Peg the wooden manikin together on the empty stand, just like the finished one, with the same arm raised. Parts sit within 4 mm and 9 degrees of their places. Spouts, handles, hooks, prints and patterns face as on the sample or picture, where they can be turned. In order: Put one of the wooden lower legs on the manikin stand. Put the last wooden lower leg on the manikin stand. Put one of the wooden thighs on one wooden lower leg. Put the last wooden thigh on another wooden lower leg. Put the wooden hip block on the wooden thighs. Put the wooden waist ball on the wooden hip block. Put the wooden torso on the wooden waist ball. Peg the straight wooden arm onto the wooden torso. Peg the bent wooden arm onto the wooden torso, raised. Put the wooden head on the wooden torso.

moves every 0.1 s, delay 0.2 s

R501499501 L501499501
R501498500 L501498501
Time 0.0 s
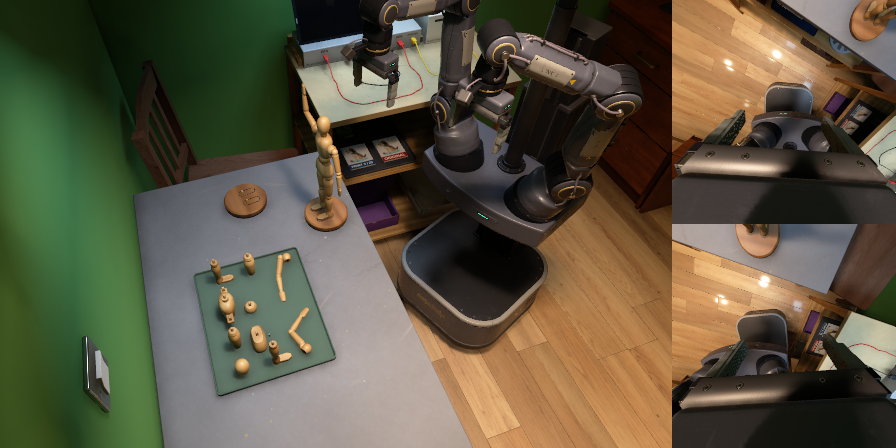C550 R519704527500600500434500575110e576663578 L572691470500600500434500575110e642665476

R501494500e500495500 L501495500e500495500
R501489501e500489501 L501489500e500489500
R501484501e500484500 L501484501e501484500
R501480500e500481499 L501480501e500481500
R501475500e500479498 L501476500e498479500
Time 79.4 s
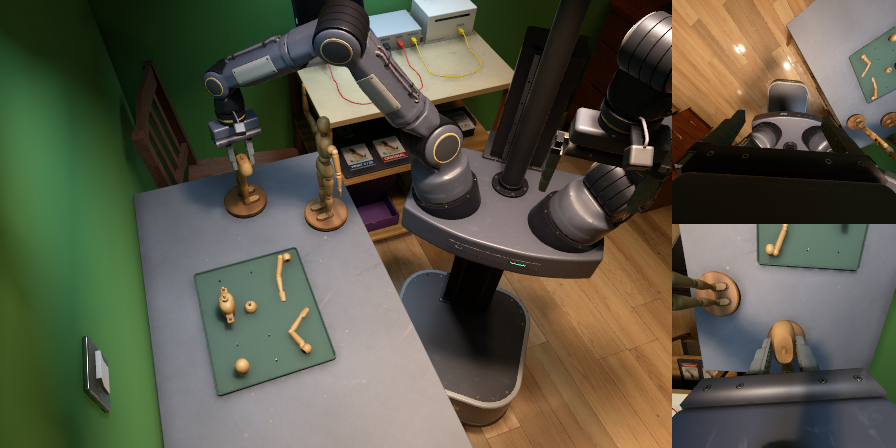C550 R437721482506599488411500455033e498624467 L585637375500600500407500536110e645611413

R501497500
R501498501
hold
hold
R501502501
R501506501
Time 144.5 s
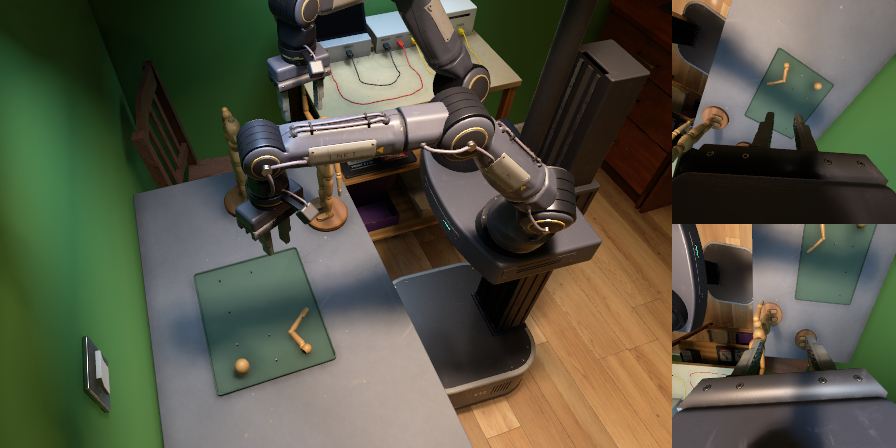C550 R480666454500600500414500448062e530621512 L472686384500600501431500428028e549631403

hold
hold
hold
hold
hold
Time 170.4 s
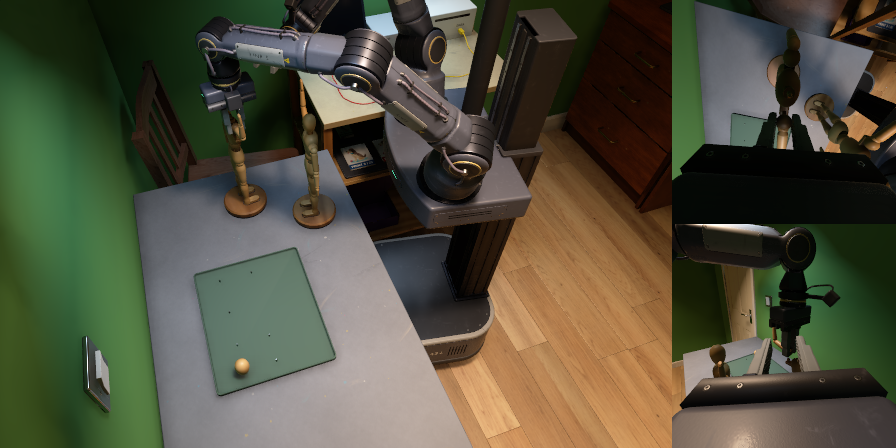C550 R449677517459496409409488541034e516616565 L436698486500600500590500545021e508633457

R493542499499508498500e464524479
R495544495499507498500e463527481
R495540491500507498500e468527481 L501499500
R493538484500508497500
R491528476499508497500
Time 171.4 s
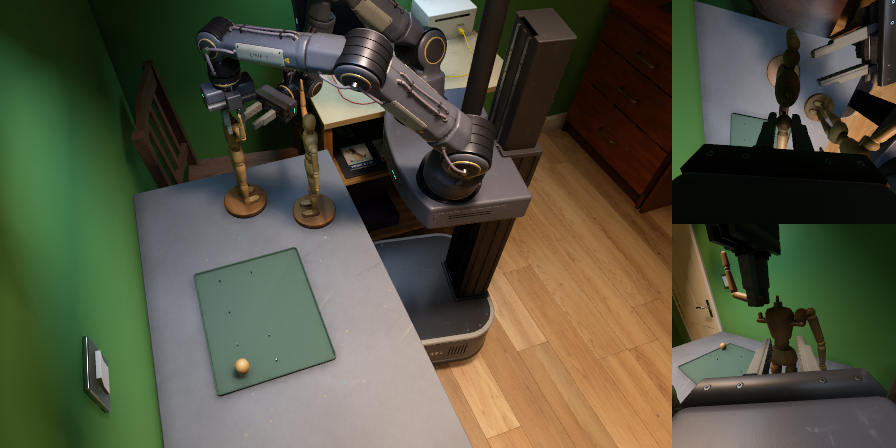C550 R437710504437498423423497563034e493635545 L436698486500600500589500545021e508633457

hold
hold
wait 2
R501499500500500500528 L501502500499500501500
L501504501499501502500
L502503501499501502500
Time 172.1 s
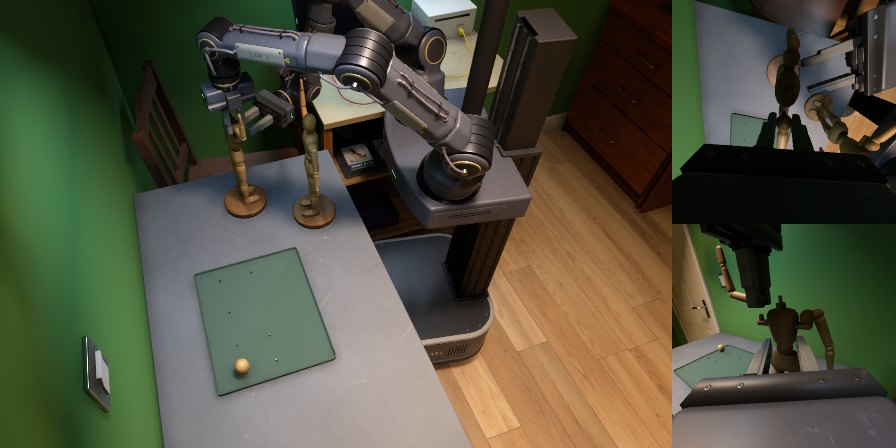C550 R436710502436499423423497564034e494635545 L436698486500600500589500545021e508633457

R501499499 L502501500
R497498495499501501500
R493498489498502502500
R489498485498501501500e498507489
R487498484
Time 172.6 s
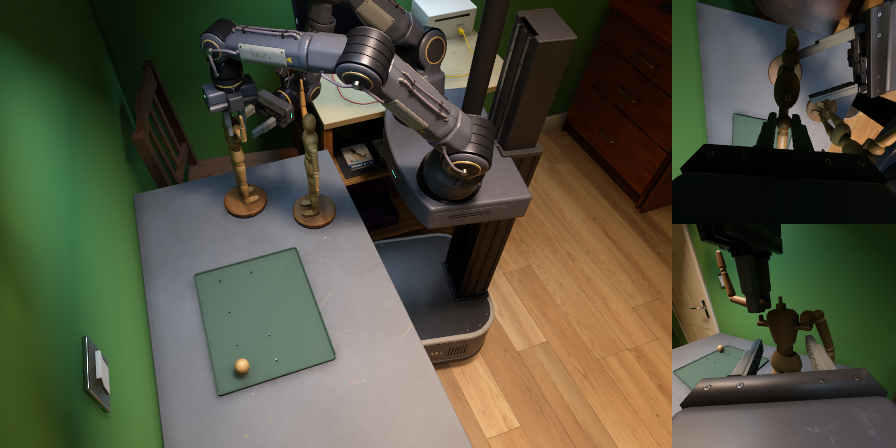C550 R435709500436497424424497564062e493636543 L436699487498600499590502544021e509632457

R489497486
R492497489
R496498494
hold
hold
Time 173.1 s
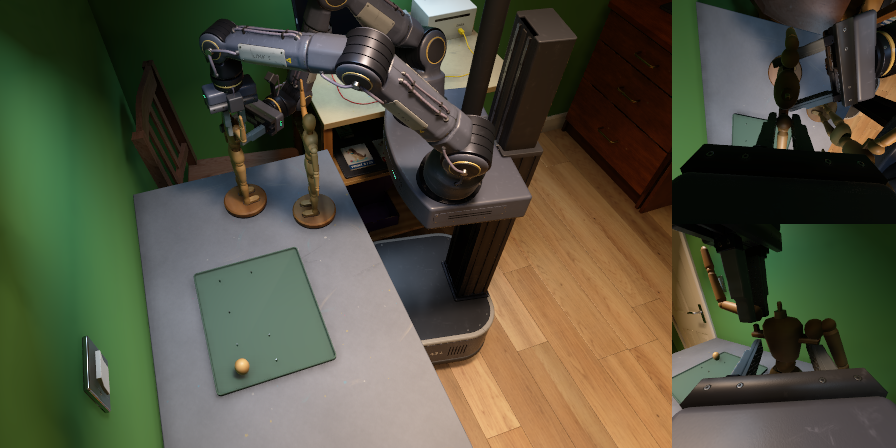C550 R429709493435496424424498565062e493637540 L436699487498600499590502544021e509632457

hold
R502499500500500501460 L501501499
R502499500500500501460 L502502499
R502499500500500500460
R502499500500500500460
R502499500500500500490 L501499500
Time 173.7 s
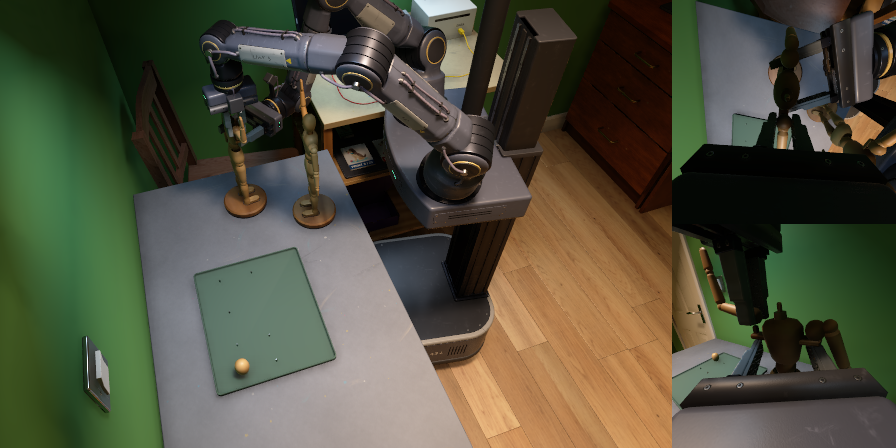C550 R429708493435496424424497565048e493637540 L436700486498600499590502544021e509632456

R501499500500500500490
R501499500500500500490
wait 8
R501499499500500499500 L501499500
R500499499500499498500 L500499499
R500499498500498498500 L499499499
R500499499500498498500 L499499499
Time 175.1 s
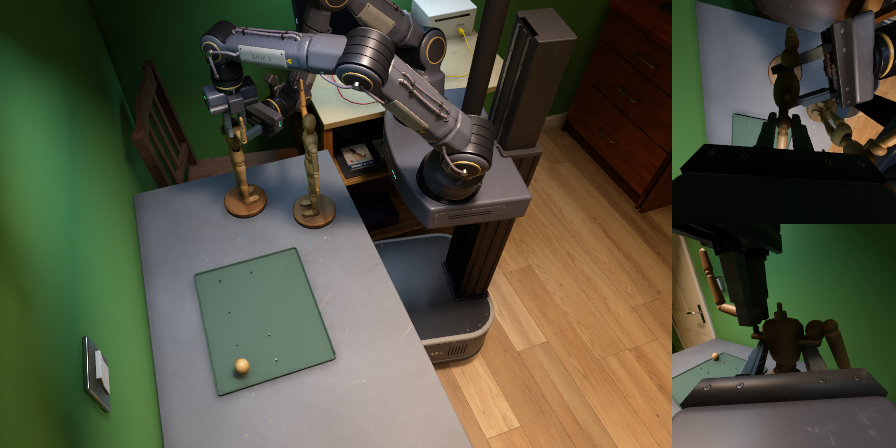C550 R429708492435497424424498565047e494636540 L436700486498600499590502544021e509632456

R500499499500499497500 L499499499
R500499498499499497500 L499499498
hold
L501500500
R502499501500500501500 L502500501
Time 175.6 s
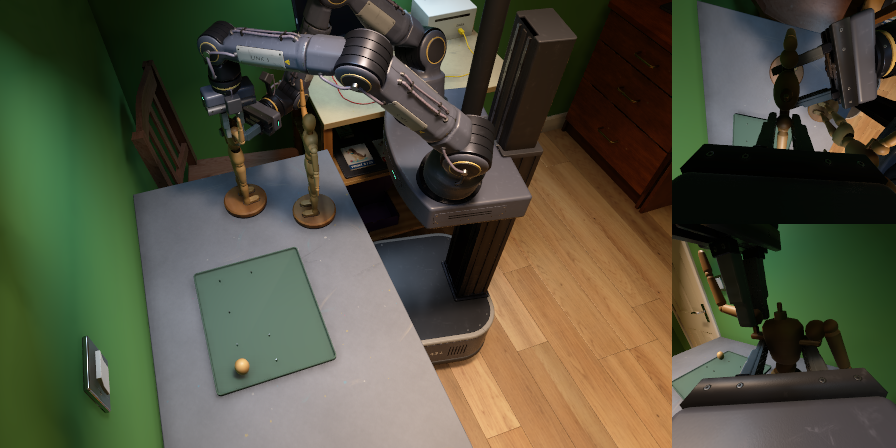C550 R429708492437499422422502563047e494636541 L435700485498600499590502544021e508633456

hold
R501501501500501501500 L502499501
R501502500
R501501500
L501499500
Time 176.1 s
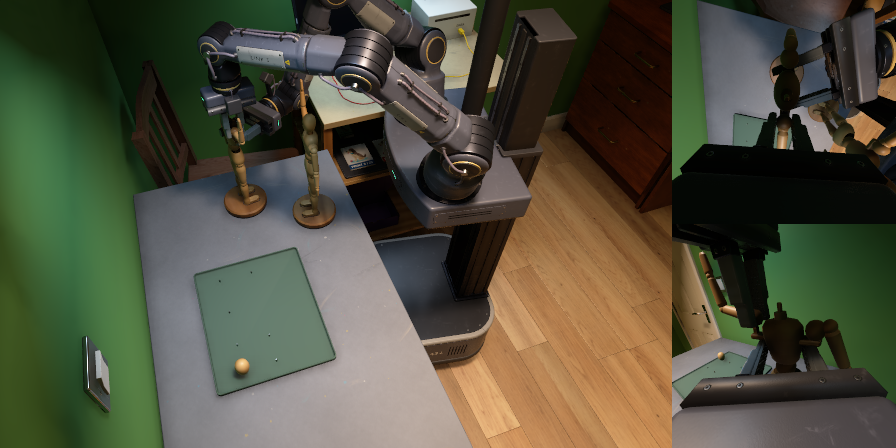C550 R429709492437498422422501563047e493636541 L435700486498600499590502544021e508633456

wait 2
L502499499500499500500
L502500499500498500500
hold
L501502500
L501503500
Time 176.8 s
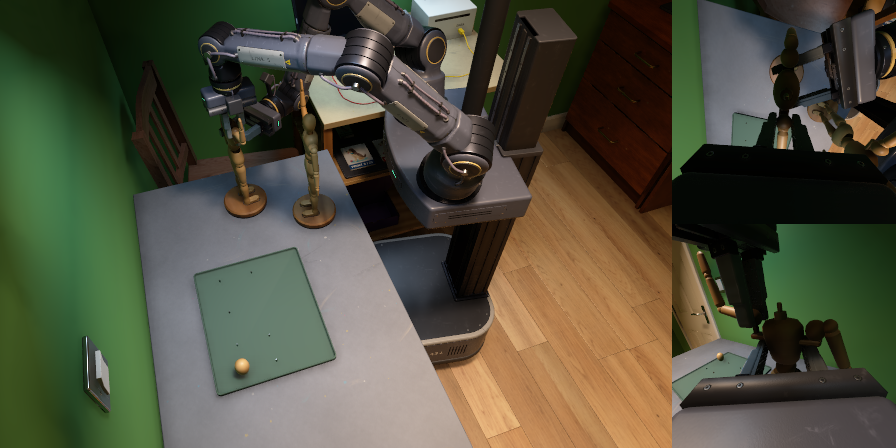C550 R429709492437498423423501563047e493636541 L435700485498600499589502545021e508633456

L502503500
L502503500
L502503501
R501500500 L501503501
L501503501500500500500
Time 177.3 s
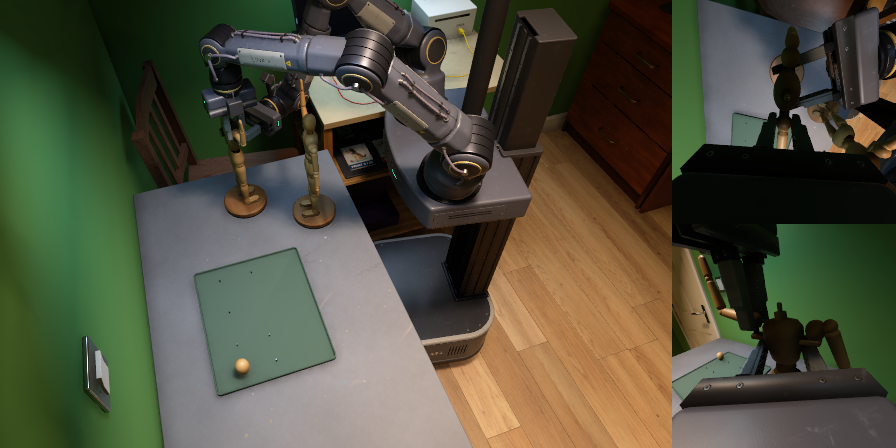C550 R429709492437498422422501563047e493636541 L435701485498600499589502545021e508633456

hold
hold
L501499500
hold
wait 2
L501499500500500500510
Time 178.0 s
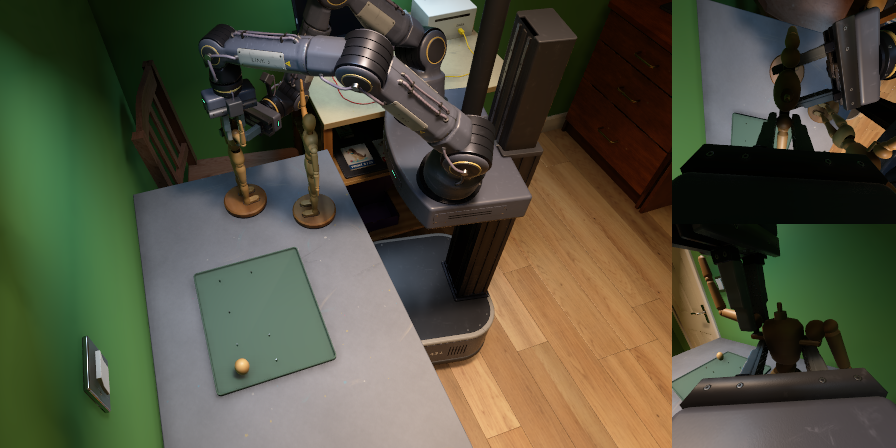C550 R429709492437498423423501563047e494636541 L435701485498600499589502545021e508633456

L501499500500500500507
hold
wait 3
L502498501
L502494501
L501489501
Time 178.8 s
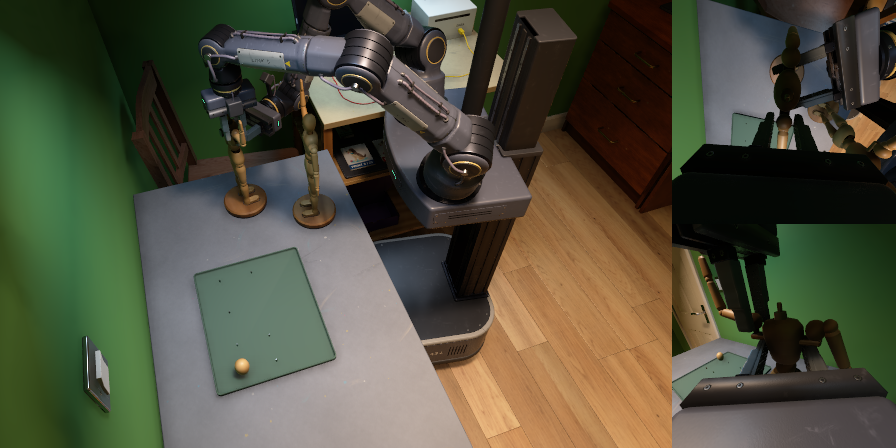C550 R429709492437498423423501563047e494636541 L435701485498600499589502545028e508633456

L500486500501500499500
L497487498501500498500
L491493495
L489499495
L493502497
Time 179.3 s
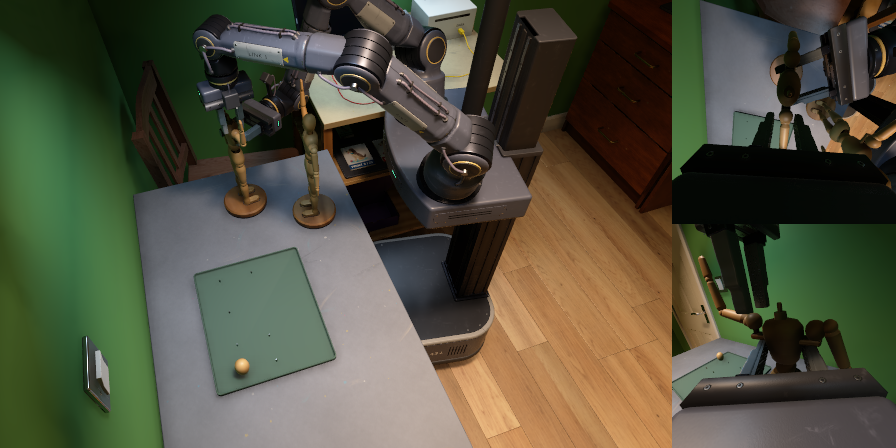C550 R429709492437498423423501563047e493636541 L433696485500600500589500545028e507634457

L498503499
R501498501 L501503499
R501497501499500499500 L501504500
L501505500
L501507501
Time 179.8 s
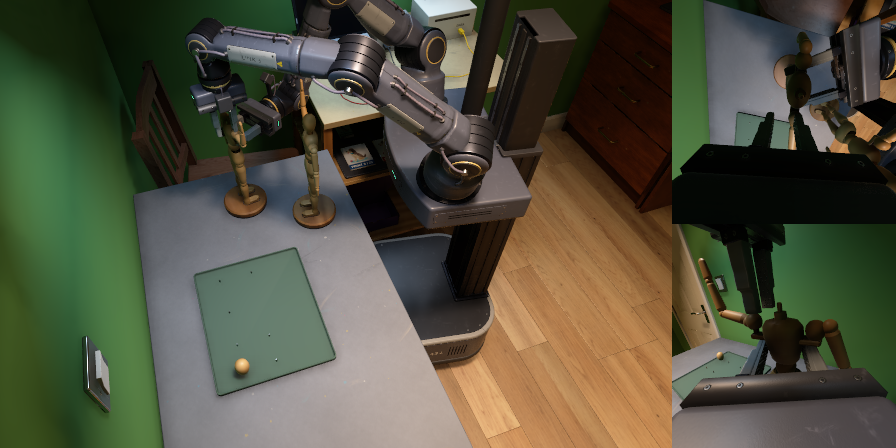C550 R429709492437499423423502563047e494636541 L431697483500600500589500545028e505636458

L501508501
R501496499498499500500 L501510501
R501495499497499499500 L501511500
R501494499496500499500 L502510500
R502495500497500500500 L502506500
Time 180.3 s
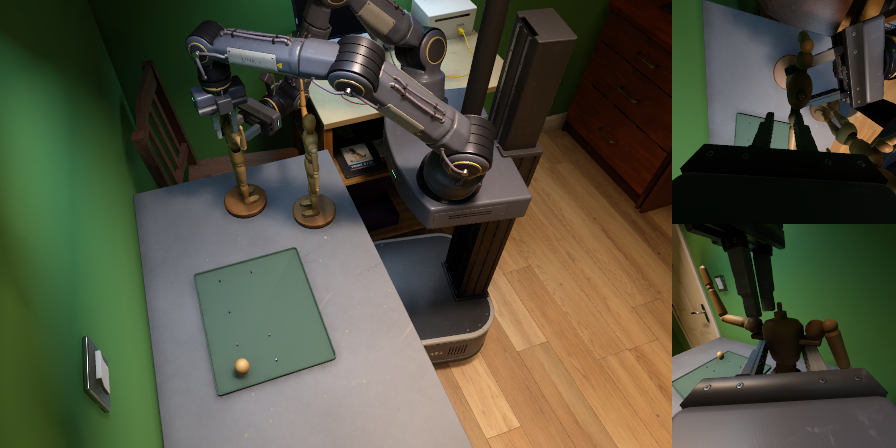C550 R429709492437500422422502563047e494636541 L431699484500600500589500545028e505636458

R501497500498500501500 L502503500
R501498500499500501500 L501500500
R501500500500500501500 L501498500
R501500500501500501500
hold
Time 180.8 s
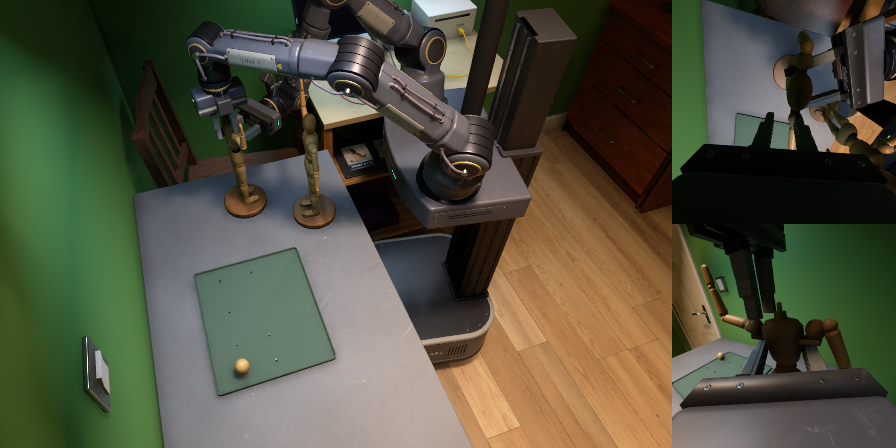C550 R429709492437498422422502563047e493636541 L431699484500600500589500545028e505636458

L502499500
hold
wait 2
R501501500
hold
hold
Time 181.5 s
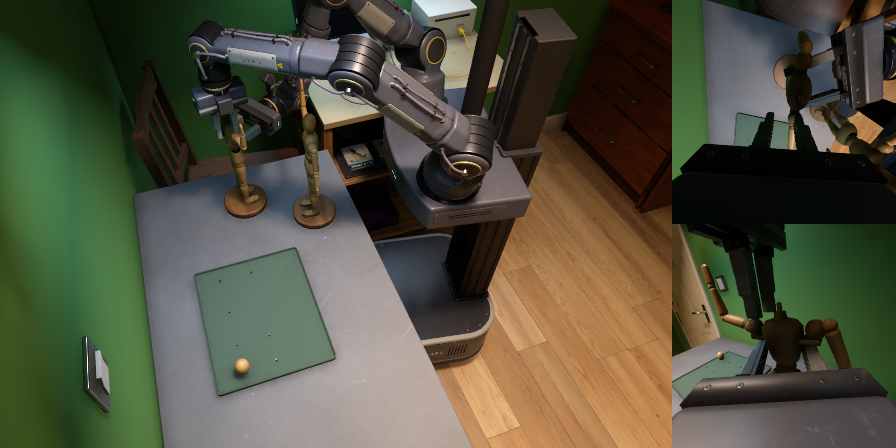C550 R429709492437498422422501563047e493636541 L431698484500600500589500545028e505636458

L501490500500500500522
L501477500
L502463498
L502455494
L503453484
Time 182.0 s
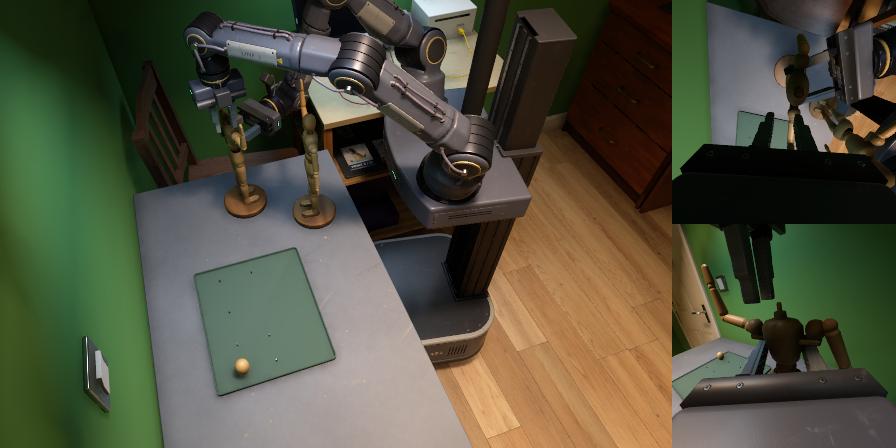C550 R429709492437498422422501563047e493636541 L431689483500600500589500545030e506635459

L504460474
L505475462
L506491453
L506505448
L506514450
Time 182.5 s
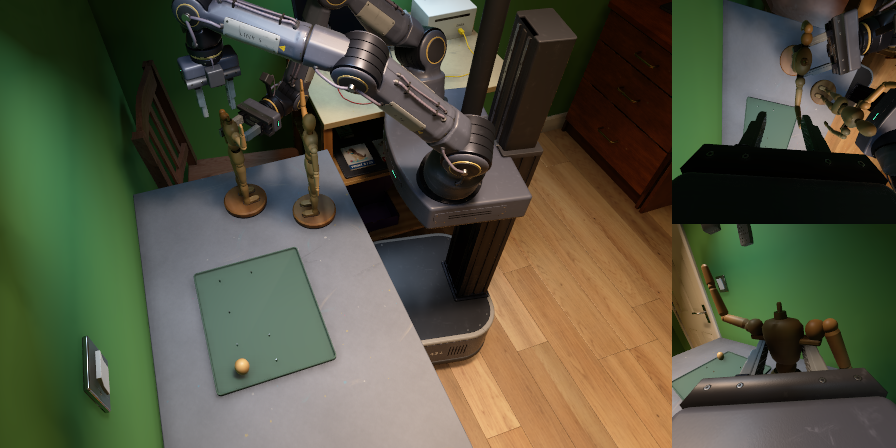C550 R429709492437498422422501563047e493636541 L433673467500600500589500545050e508634454

L507521451
L507524453
L506527455
L505529457
L505531456
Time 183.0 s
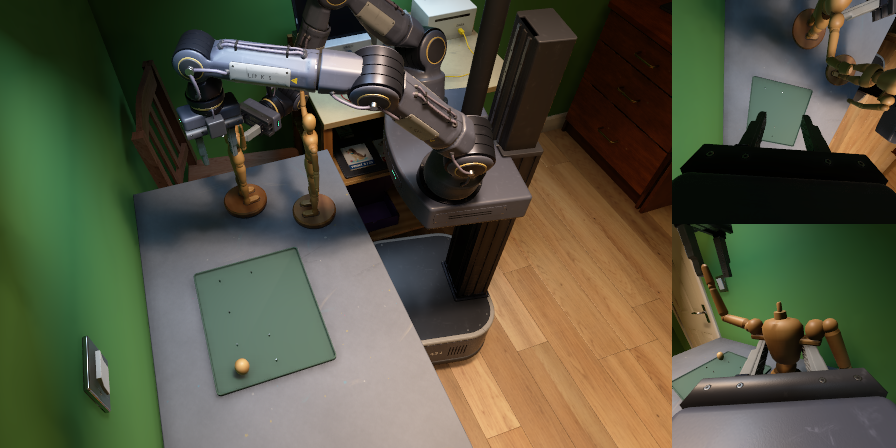C550 R429709492437498422422501563047e493636541 L435684440500600500589500545050e514632440

L506531457
L506532458500499500500
L505531459
L505532458
L506532457
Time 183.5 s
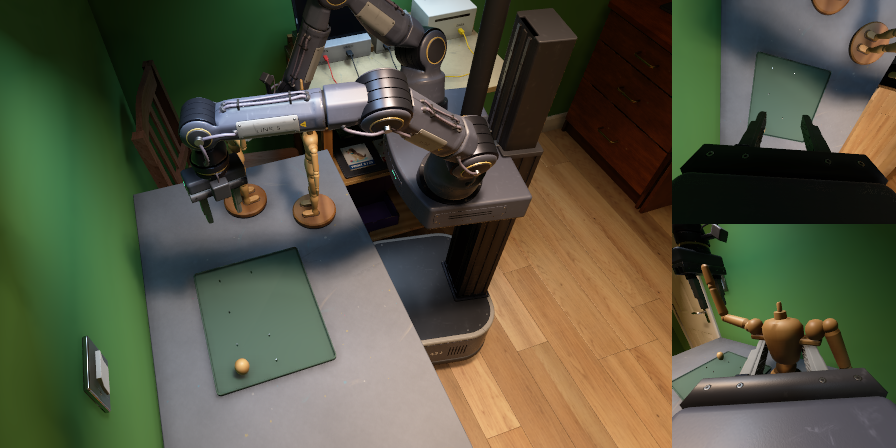C550 R429709492437498422422501563047e493636541 L438702416500600500589500546050e515637428

L506531458
L505531458
L504531459
L505532458
L505532460
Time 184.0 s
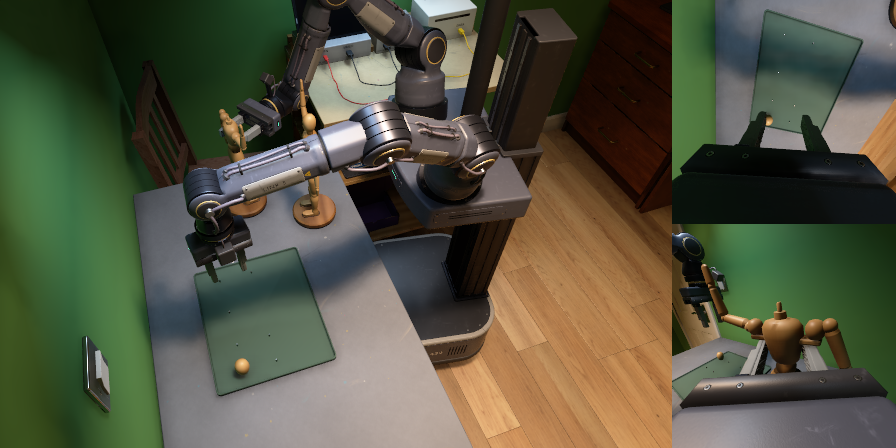C550 R429709491437498422422501563047e493636541 L440720393501600500589499546050e513647418

L505535461
L505539465
L504542470
L503540480
L502537488
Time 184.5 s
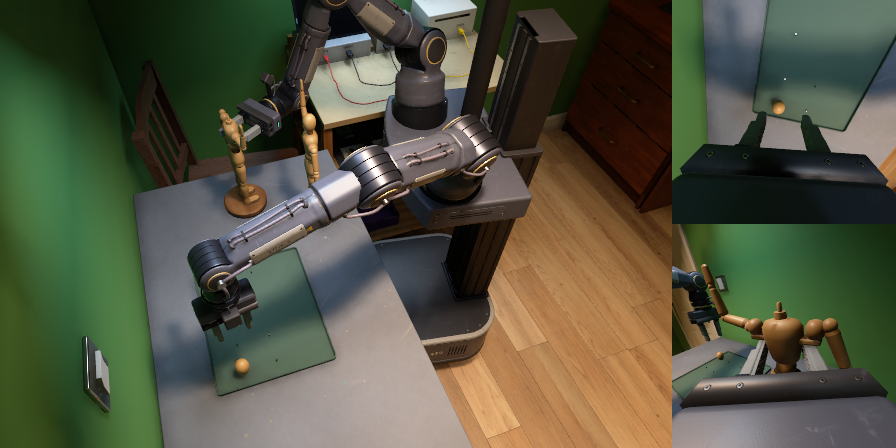C550 R429709491437498422422501563047e493636541 L443741372501600500589499546050e509666410

L502527494
L501517498
L501508501
hold
hold
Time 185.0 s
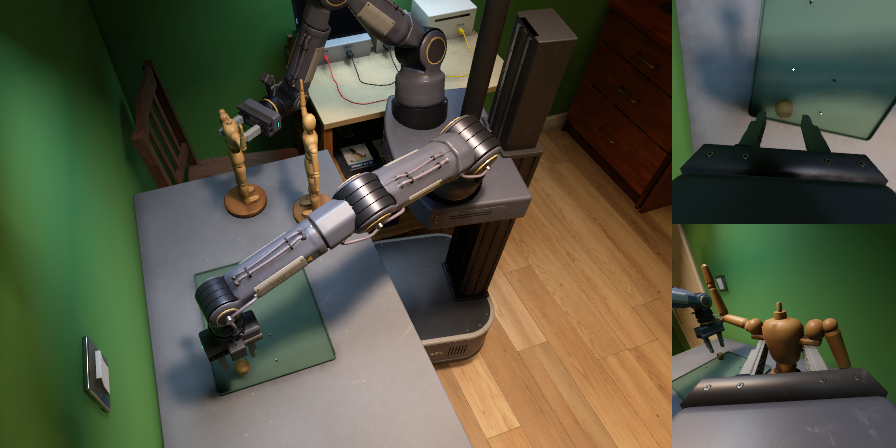C550 R429709491437498422422501563047e493636541 L443755368500600500589500546050e508675408

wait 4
L501498502
hold
hold
hold
L501506502
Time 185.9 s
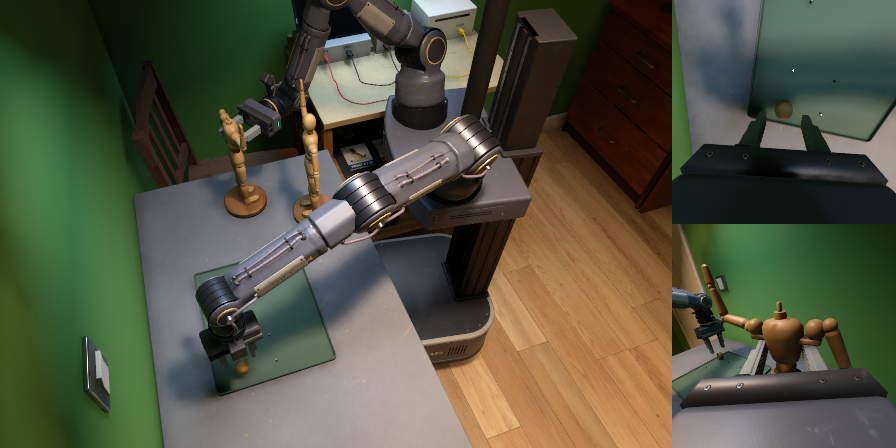C550 R429709491437498422422501563047e493636541 L443755368500600500589500546050e508675408

L501513502
L501519501
L501520501
L501517501
L501512501
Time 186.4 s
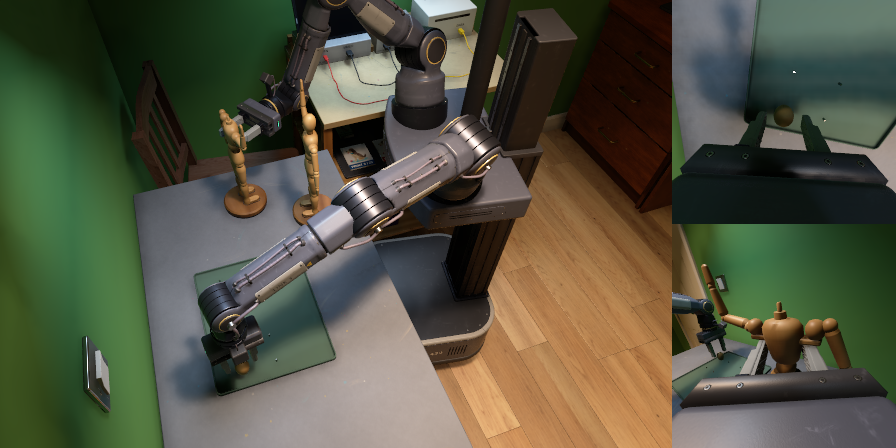C550 R429709491437498422422501563047e493636541 L443763369500600500589500546050e507680408

L501506501
hold
hold
hold
L501498501500500501460
L501498501500500501460
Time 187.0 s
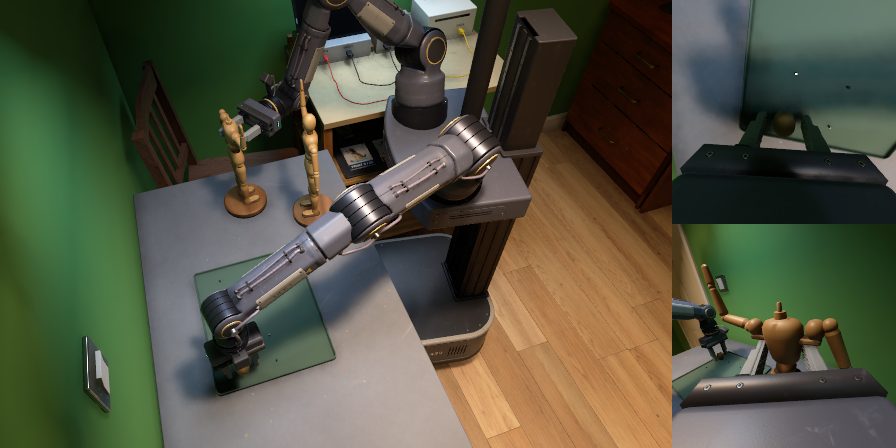C550 R429709491437498422422501563047e493636541 L443766369500600500589500546050e506682408

L501499501500500500460
hold
L501499502500500500460
L501498502500500500490
L501498501500500500490
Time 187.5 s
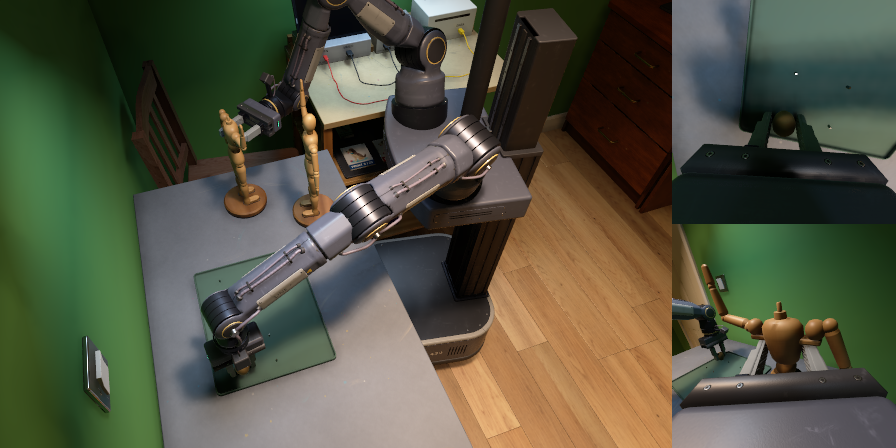C550 R429709491437498422422501563047e493636541 L443766369500600500589500546030e506682408

L501499501500500500490
L502494501500500500490
L501483501
L501469502
L501457505
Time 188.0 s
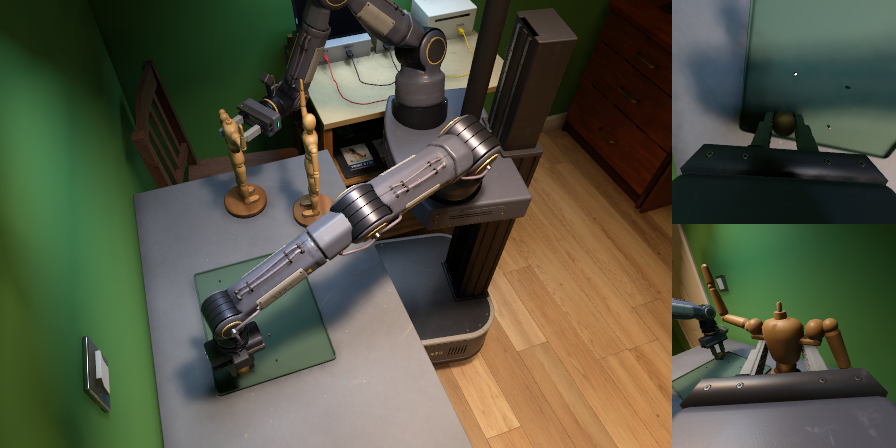C550 R429709491437498422422501563047e493636541 L443764368500600500589500546029e507680408

L500448510
L500448516
L499449523
L498454530
L498458537
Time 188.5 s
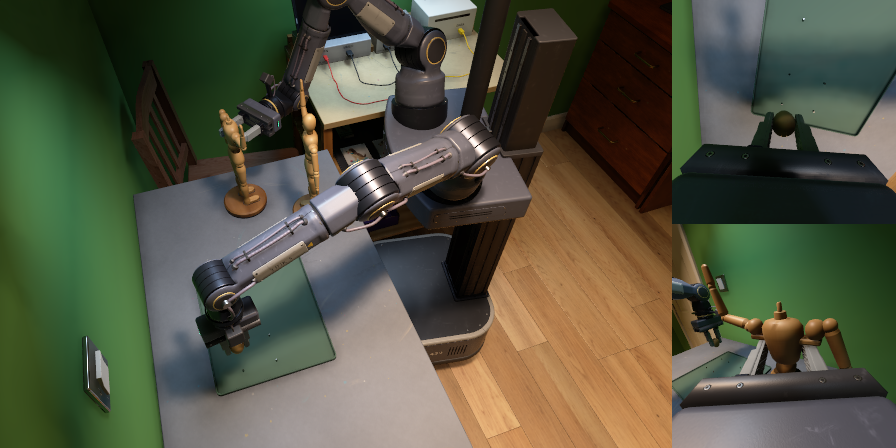C550 R429709491437498422422501563047e493636541 L442740373500600500589500546029e510661411

L497463541e507472514
L497465545
L497467545
L497467545
L497468545
